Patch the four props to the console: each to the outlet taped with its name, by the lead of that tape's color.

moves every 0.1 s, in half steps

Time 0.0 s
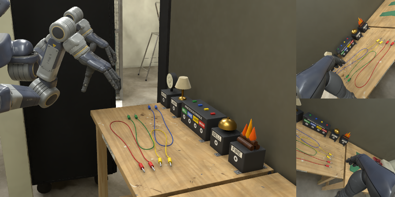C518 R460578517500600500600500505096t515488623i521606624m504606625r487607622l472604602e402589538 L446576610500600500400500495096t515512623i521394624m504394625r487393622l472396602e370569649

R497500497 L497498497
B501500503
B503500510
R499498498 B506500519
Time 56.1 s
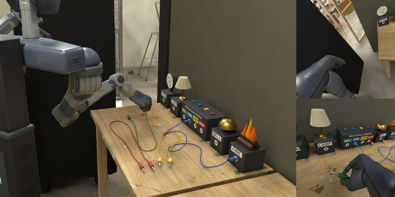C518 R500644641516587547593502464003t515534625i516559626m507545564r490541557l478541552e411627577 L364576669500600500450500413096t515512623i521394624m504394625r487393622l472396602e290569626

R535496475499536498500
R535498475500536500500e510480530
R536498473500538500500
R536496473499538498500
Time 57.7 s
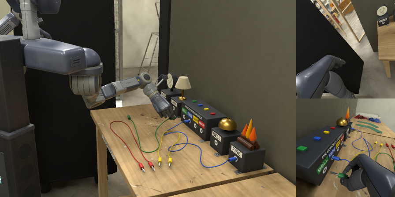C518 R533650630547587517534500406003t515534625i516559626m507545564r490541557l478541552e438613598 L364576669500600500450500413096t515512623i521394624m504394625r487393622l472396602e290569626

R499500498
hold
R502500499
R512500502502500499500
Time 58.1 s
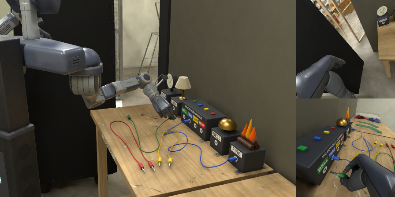C518 R533650630547587517534500406003t516535624i516559626m507545564r490542557l478541552e438613598 L364576669500600500450500413096t515512623i521394624m504394625r487393622l472396602e290569626

R521502504501502497500
R521502504
R519500503
R514498503502500499500
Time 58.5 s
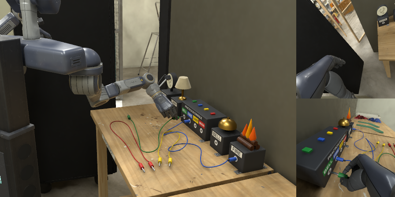C518 R537650632548586516533500406003t516535624i516559626m507545564r490542558l478541552e443612599 L364576669500600500450500413096t515512623i521394624m504394625r487393622l472396602e290569626

R514498503
R514500503
R513500501
hold
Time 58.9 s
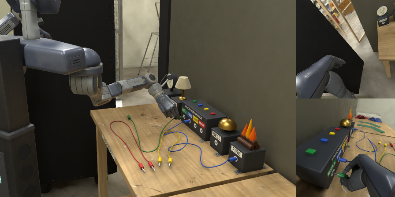C518 R540650633549586517533500406003t515535624i516559626m507545564r490542558l478541552e446611600 L364576669500600500450500413096t515512623i521394624m504394625r487393622l472396602e290569626

R502498499
Rt502509497i501490496
Rt502508498i501491497
Rt502510497i501490496
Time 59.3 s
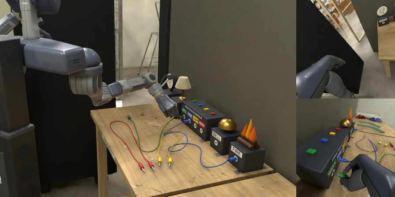C518 R540650633549586517533500406003t516534624i516559626m507545564r490542557l478541552e446610600 L364576669500600500450500413096t515512623i521394624m504394625r487393622l472396602e290569626

R503500497t502513496i502488496m500500499r500501499
Ri502487496l500501499
R506498498
R508498499r500500499
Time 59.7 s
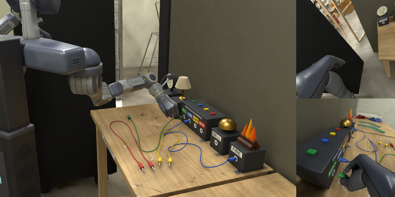C518 R540650633549586517533500406002t515534624i516559626m507545563r490543557l478542551e446610600 L364576669500600500450500413096t515512623i521394624m504394625r487393622l472396602e290569626

R509498501t502515496i502486495
R509498501t503517494i503483493
R508498499t504520493i504481492
R506498500t504522492i504478491
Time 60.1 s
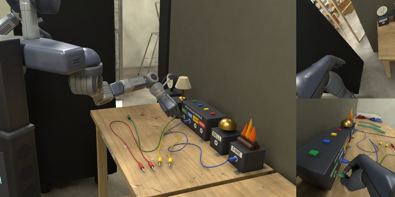C518 R542650633548586517533500406002t515535624i517558626m507545563r490543556l478542551e448610600 L364576669500600500450500413096t515512623i521394624m504394625r487393622l472396602e290569626

Rt504525490i504476489
Rt504527488i503473487
Rm500501499
Rt505527488i505474488
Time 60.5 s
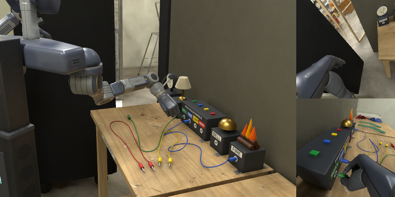C518 R542650633549586517533500406001t515536624i516558626m507545563r490543556l478542551e448609600 L364576669500600500450500413096t515512623i521394624m504394625r487393622l472396602e290569626

Rt504520492i504480492
Rt501507498i501493498m500499501
R501502497t500499500i500501500
R501502497t500498500i498502500
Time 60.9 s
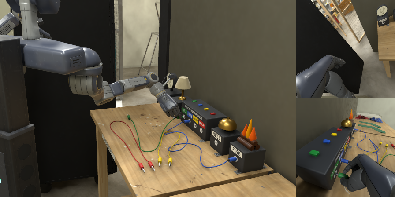C518 R542650633549586517533500406004t515534624i516560626m507544563r490543556l478542551e448609600 L364576669500600500450500413096t515512623i521394624m504394625r487393622l472396602e290569626

R499502496t500497500i499503500
R489504494t500496500i499504500
R480504488t500496500i499504499m500498503r500499502l501498502
R478504487i499502499m500499507r500498506l500499503
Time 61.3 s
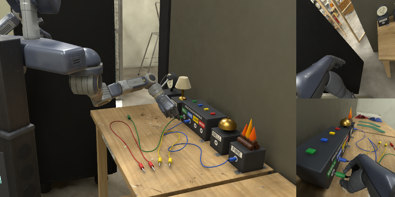C518 R539651632549586517533500406009t514530624i515564625m507543565r490542557l478541552e446611599 L364576669500600500450500413096t515512623i521394624m504394625r487393622l472396602e290569626

R481502490r500499504l501498506
R489502494r500499503l500499503
Rm500500502r500500502l501498503
Rm499500502l500499503
